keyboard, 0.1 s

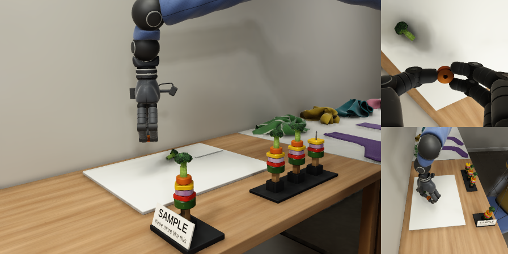R -128 247 972, -1 100 -1, 5 -1 -100, 19, tips 0 -22 158, 15 19 160, -15 19 160. Camera 349, -1 21 98, 100 4 0

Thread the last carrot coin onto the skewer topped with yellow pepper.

> d21 r10 s5 q2 x15
